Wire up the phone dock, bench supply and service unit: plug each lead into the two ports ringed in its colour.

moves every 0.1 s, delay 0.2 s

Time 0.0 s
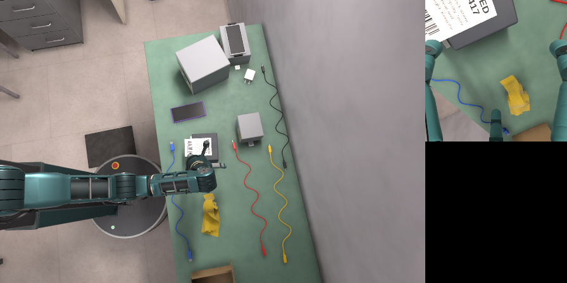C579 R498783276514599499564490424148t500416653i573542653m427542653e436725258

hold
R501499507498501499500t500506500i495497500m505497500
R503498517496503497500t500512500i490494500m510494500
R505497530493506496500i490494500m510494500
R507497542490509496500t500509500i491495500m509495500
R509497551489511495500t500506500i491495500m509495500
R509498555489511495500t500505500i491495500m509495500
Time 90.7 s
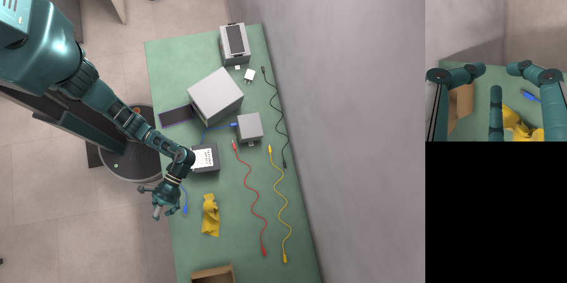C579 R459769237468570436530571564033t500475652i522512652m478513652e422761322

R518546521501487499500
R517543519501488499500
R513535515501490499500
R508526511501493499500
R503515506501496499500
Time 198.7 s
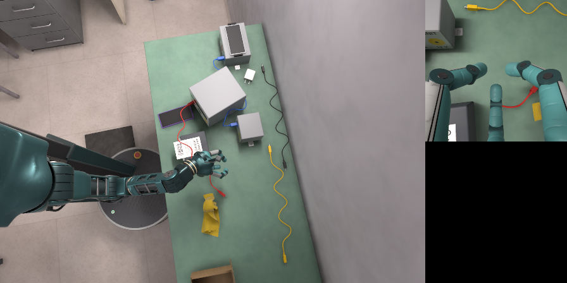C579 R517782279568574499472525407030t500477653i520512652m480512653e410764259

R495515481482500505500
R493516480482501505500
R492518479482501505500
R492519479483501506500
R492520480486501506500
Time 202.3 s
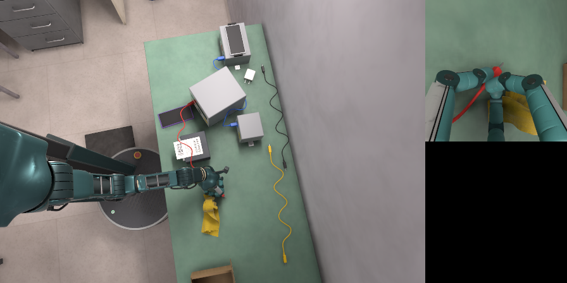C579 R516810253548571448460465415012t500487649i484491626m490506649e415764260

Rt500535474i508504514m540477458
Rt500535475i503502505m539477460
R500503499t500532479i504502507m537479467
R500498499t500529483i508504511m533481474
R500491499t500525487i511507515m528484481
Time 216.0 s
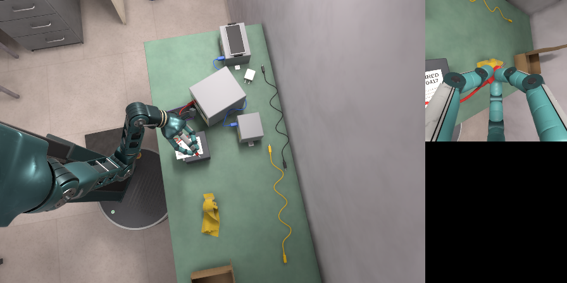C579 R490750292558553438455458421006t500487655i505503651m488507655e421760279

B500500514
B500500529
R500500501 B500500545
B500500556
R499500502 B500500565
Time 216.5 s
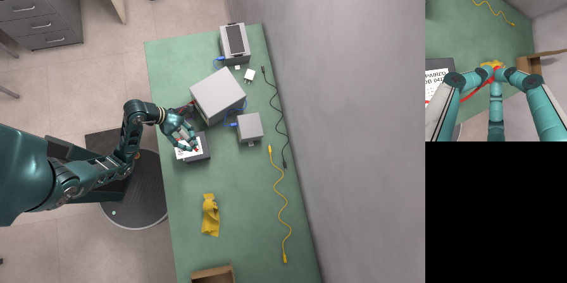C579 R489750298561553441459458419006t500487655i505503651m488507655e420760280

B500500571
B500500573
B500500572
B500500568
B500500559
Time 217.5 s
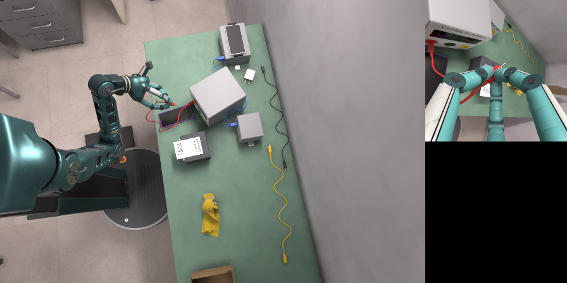C579 R465750339580553473498457410006t500487655i505503651m488507655e410760294

B516500525
B526501541
R503501502 B533502553
R502501502 B540502562
B544503568
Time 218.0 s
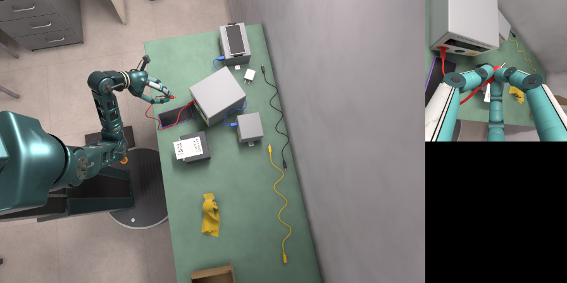C579 R465750347583553481506458410006t500487655i505503651m488507655e414760296

B546503573
B546503573
B544503568
B539502563
B533502552
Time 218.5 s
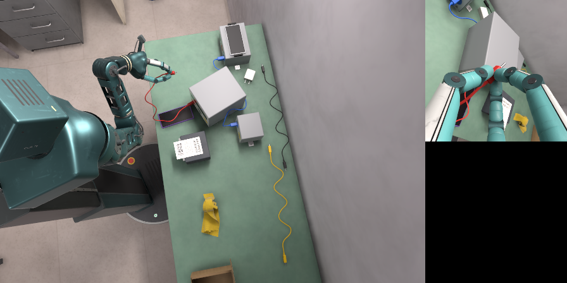C579 R465750371585553503529458414006t500487655i505503651m488507655e428760309

B526501540
B517501526
B507501511
R500499498
hold
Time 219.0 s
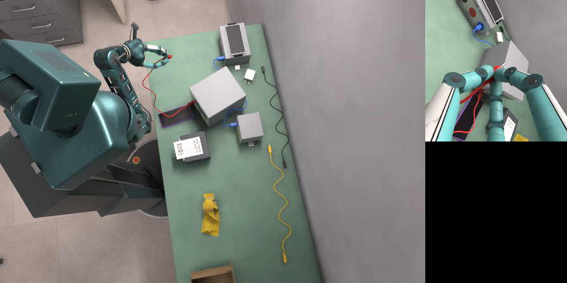C579 R462751386583553516543457420006t500487655i505503651m488507655e436760319

hold
hold
hold
R505507506500500501500 B500500500
R510515510500501502500
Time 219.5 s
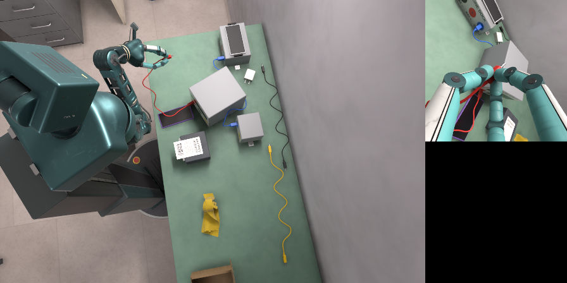C579 R462750385583553516542458420006t500487655i505503651m488507655e436760319

R516523516499501503500
R521529521499500503500
R524534524499500504500
R525536525499501504500
R525536526500500504500
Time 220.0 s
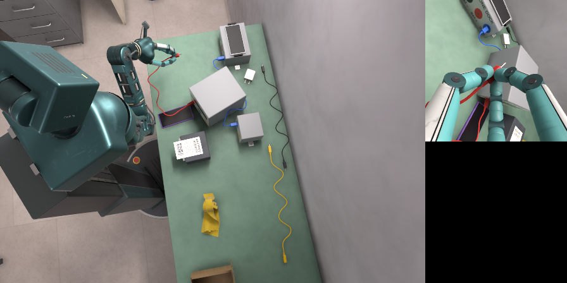C579 R470761393581557514543458420006t500487655i505503651m488507655e439761319

R525536526500500505500
R527536526500500505500
R528536526500500505500
R529534525500500505500
R531531525500500505500
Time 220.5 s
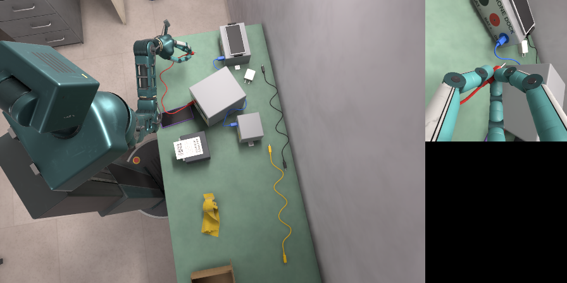C579 R484781406576564511545461420006t500487655i505503651m488507655e445760322

R531528523500500504500
R528524520501500504500
R522518516
R516512511501499502500
R508506506
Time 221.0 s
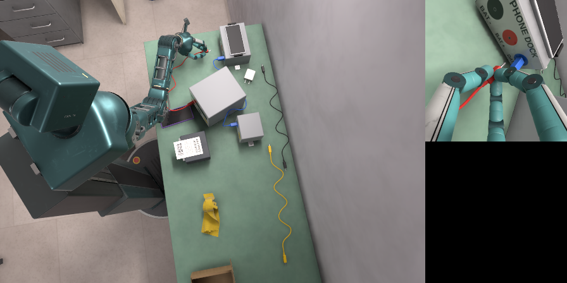C579 R500797417571569510546464419006t500487655i505503651m488507655e452755332

hold
hold
hold
R500500500500500501500
hold
R503499501
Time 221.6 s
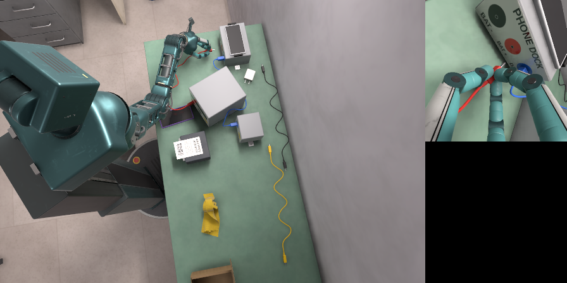C579 R503799420570570511548465419006t500487655i505503651m488507655e454754335

R507499504499498501500
R510499507498496502500
R512500507498496502500
R512500506499497502500
R510500504
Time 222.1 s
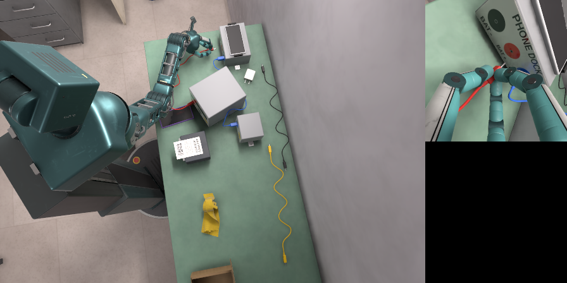C579 R505799421568572512551465421006t500487655i505503651m488507655e456752337

R507499502
hold
hold
hold
R500501499499501501500
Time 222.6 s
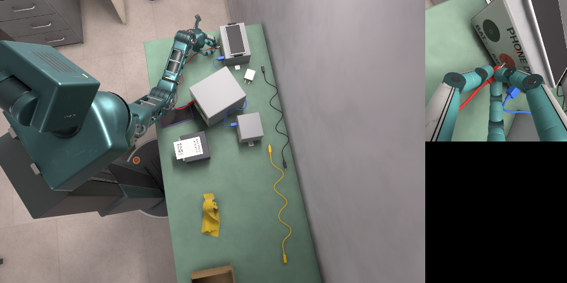C579 R510799423567573513553466423006t500487655i505503651m488507655e459750339

R501502499499502502500
R502501499499502502500
R502501499499502502500
hold
hold
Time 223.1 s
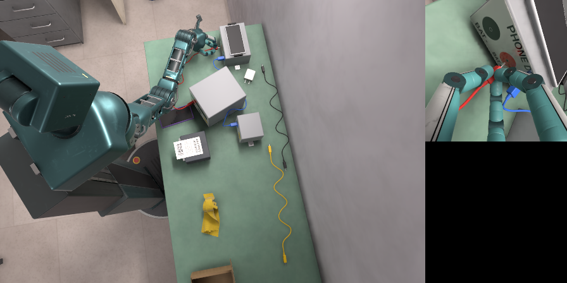C579 R510800422565575511552466422006t500487655i505503651m488507655e460750340

hold
R502500500
R503501501
R504501501
R505500501
R505500501
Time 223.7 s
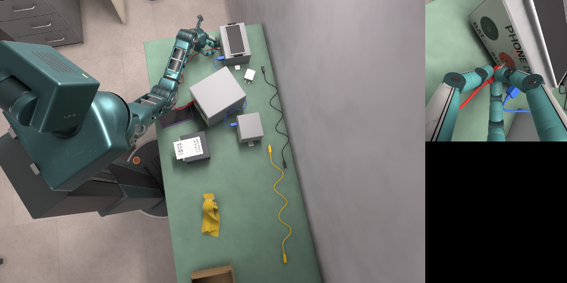C579 R511800422565576510552466422006t500487655i505503651m488507655e461749341

R504500501
hold
hold
R502500500
hold
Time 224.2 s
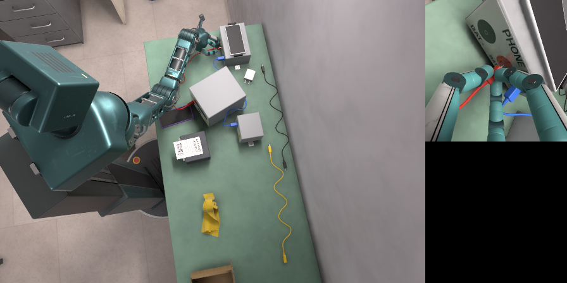C579 R512800423565576510552466422006t500487655i505503651m488507655e462748341

Rt500509496i497498498m512494494
R502499500t500522488i482489487m527485482
Rt500535475i467481468m542476461
R503500501t500544463i462478453m549472441
Ri465480457m549472441
R503502501t500542465i471483462m547473444
R503502501i502501508
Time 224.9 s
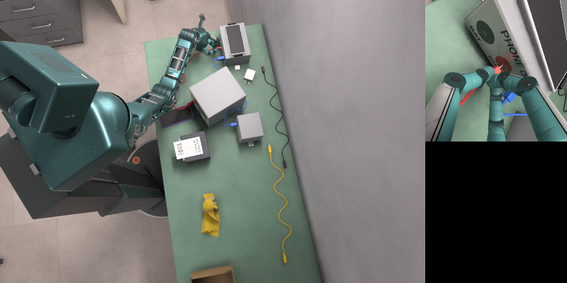C579 R513800423565576510552466422010t500490653i482489632m492504653e462748341

R504501501i513508525
hold
R505500502t500505498i533519530m493504506
Rt500536470i497498498m525486476
R501499500m526485474
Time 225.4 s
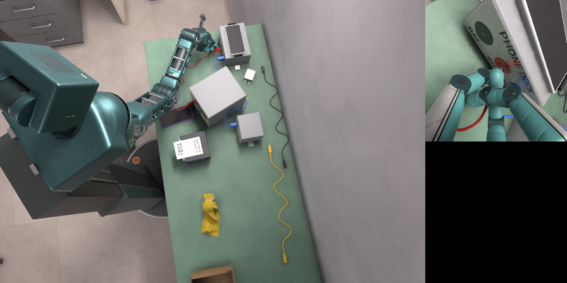C579 R514800423565576510552466422015t500498649i472484624m511494636e462748342

Rt500540466i495497496m527484470
R500500500t500537467i503501506m524486472
Rt500494503i539523538m479512517
hold
hold
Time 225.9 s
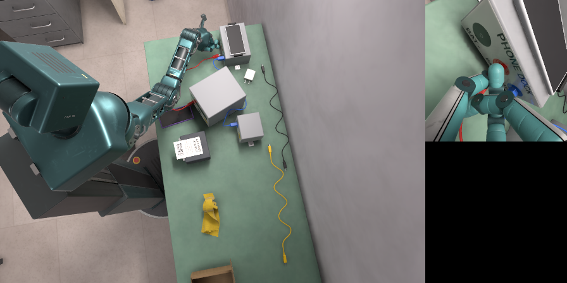C579 R514800423565575510552466422027t500503649i464479614m518490635e463748342

hold
Rm485509512
Rm486508511
Rt500507497
Ri519511513
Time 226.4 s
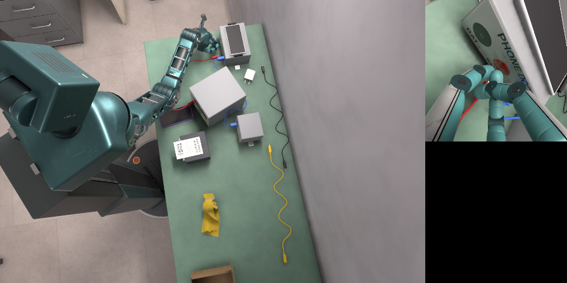C579 R514800423565575510552466422008t500488656i481489635m502499648e463748342

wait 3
Rt500507497i512507509m506497497
Ri512507508m507496496
hold
hold
Rt500507497
hold
hold
Rt500508496
hold
hold
Ri511506508m507496496
Rm508496496
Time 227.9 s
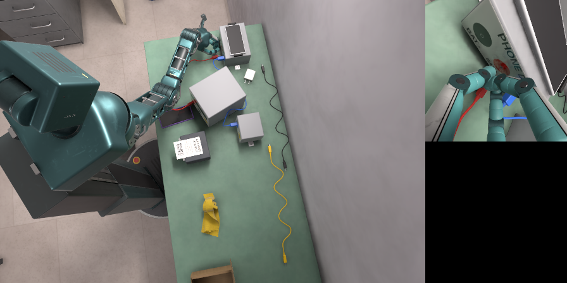C579 R514800423565576510552466422003t500490655i491495642m492505654e463748342

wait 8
R493494499m507496496
R487489498t500502497i516509509m502499497
R486488497498498500500t500492498i525514510m493504498
R488488497496495499500t500487498i529517510m488507498
R492491499494492499500i527516510
R496493500492489498500i514508503
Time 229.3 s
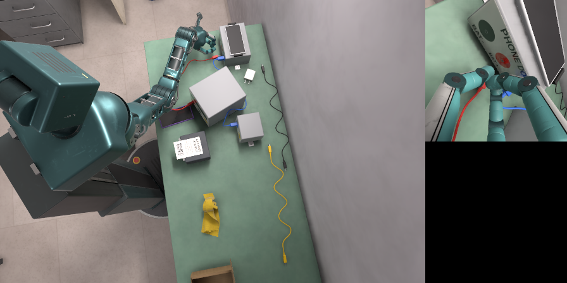C579 R510796422565576510554465423002t500486654i500500646m488507654e460749341

R498493500491487498500
R498494500490485498500
R499494500490485497500
R499494500490485497500
R499495500490485497500
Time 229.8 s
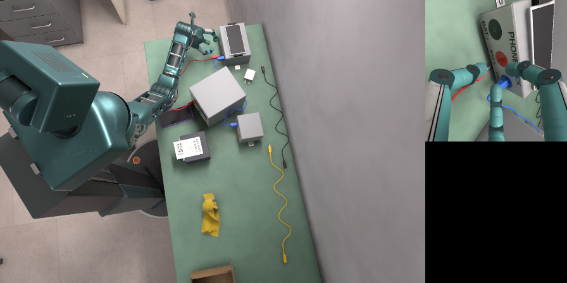C579 R507792422565575514568452444030t500477653i520512652m480512652e461748342

R500496500490485496500
R501496500491485495500
R500496500491484495500
R500496500491485496500
R501497500491485495500
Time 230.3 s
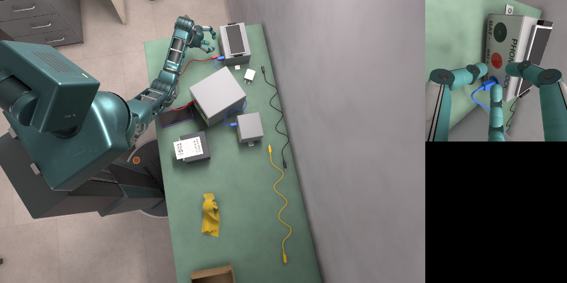C579 R507790423566573519575439475030t500477653i520512652m480512652e462746345

R501497501491485495500
R500498501491485495500
R501498500491485494500
R501498500491485494500
R500497500491485494500
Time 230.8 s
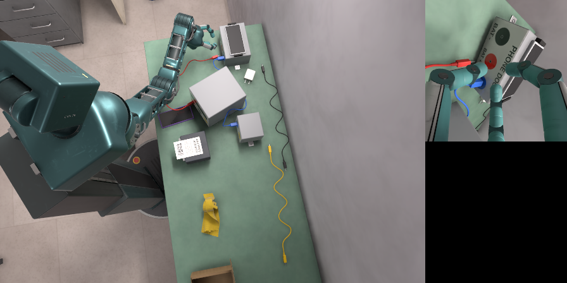C579 R507788423565571526572431507030t500477653i521512652m480512652e462744347

R500497500491485494500
R501498500491485494500
R501498500491485494500
R500498500491486494500
R500498500490486493500
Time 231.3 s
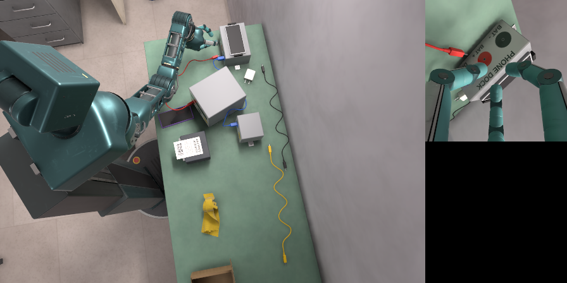C579 R508787423565569532557428538030t500477653i521512652m480512652e461743349

R501498500490485493500
R500498500491486494500
R500498499491486494500
R500498499490486493500
R500497499490486493500
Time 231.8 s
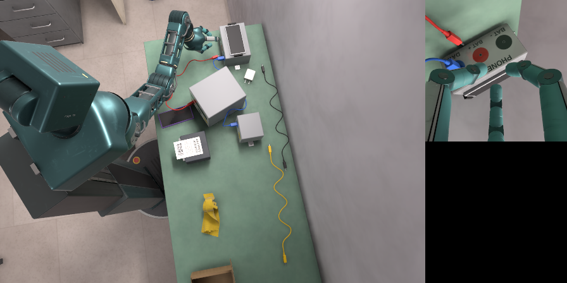C579 R508786423563568538535432564030t500477653i521512652m480512652e460742350

R500497500490486493500
R500497499490486493500
R499497499490487493500
R499497499490487493500
R500496499489487493500
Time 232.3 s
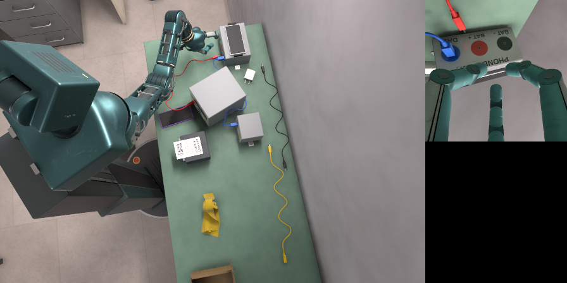C579 R508784423561568541508443582030t500477653i521512652m480512652e458743350

R500496499489487492500
R499496499489487493500
R499496499490488494500
R499496499491490494500
R499497499493492495500
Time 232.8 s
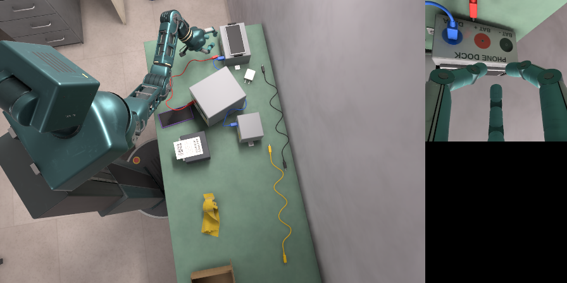C579 R507782422559569542480462590030t500477653i521512652m480512652e456743350

R499498499495494497500
R500498500497497498500
hold
hold
hold
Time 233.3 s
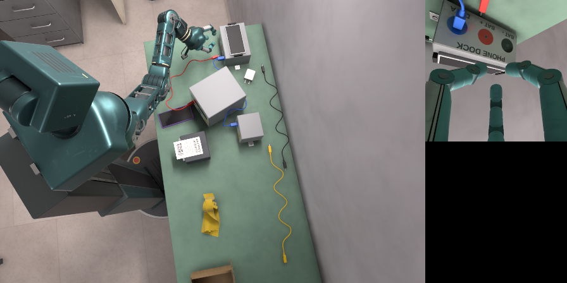C579 R507781422559569542468473591030t500477653i521512652m480512652e455744350

R499499499498498499500
R499498499495495497500
R499496499492492495500
R499495498490490494500
R499495498488488494500
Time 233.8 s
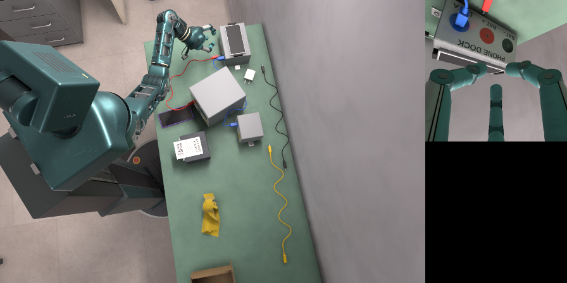C579 R507780422559570541463478590030t500477653i521512652m480512652e455744350

R498495498487488494500
R498494498487489493500
R498493497487489493500
R498493497486489493500
R498493498486489493500
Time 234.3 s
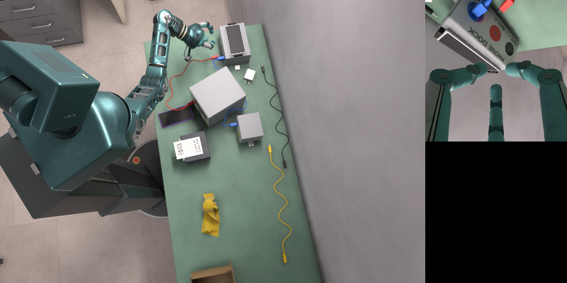C579 R506777421558572537443504582030t500477653i521512652m480512652e453744349

R498493498486489493500
R497493497486489494500
R497493497486490494500
R497492497486490494500
R498492497485490494500
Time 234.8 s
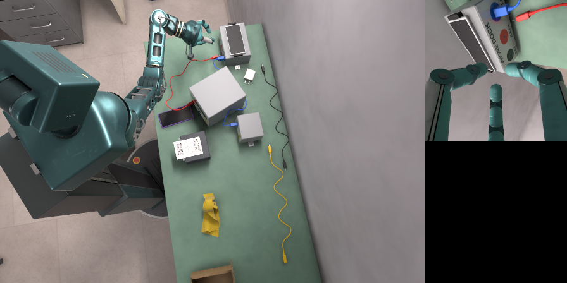C579 R505774419560575529430531564030t500477653i521512652m480512652e451745349

R498493498485490494500
R497493498485490494500
R496493497485490494500
R497493497485490494500
R497493497486490495500
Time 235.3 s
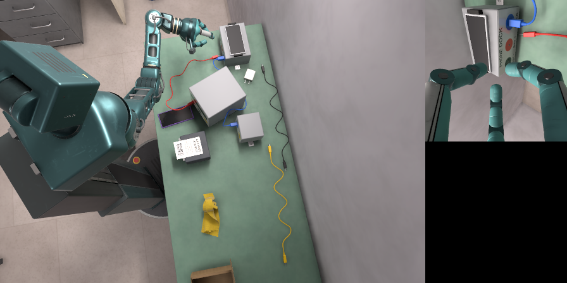C579 R503770418563575520425553538030t500477653i521512652m480512652e449745348

R497493497486490495500
R497494498485490494500
R498494498486491494500
R498495498488491495500
R499496498491493497500
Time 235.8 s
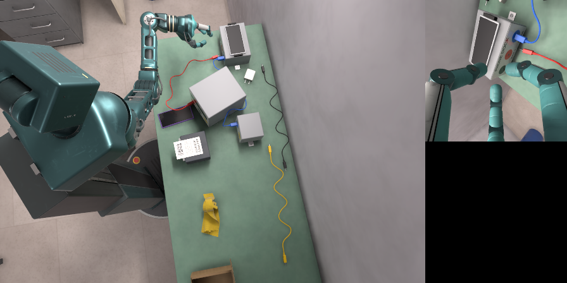C579 R502766416567573511426567507030t500477653i521512652m480512652e447747346

R499497499494495498500
R499498500497498498500
R500500500499499499500
R500500500
hold
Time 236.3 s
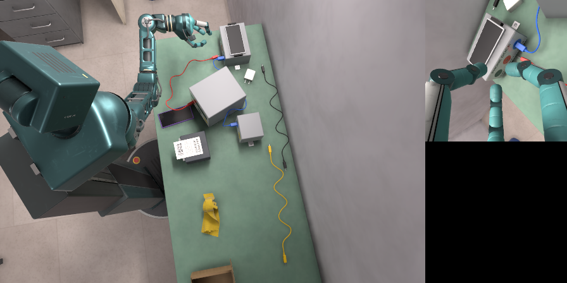C579 R501764415570571508430571492030t500477653i521512652m480512652e446748344

hold
R500503500e500503501
R500509500e500509501
R500516500e500516501
R500522500e500520500
R500527500e500521500
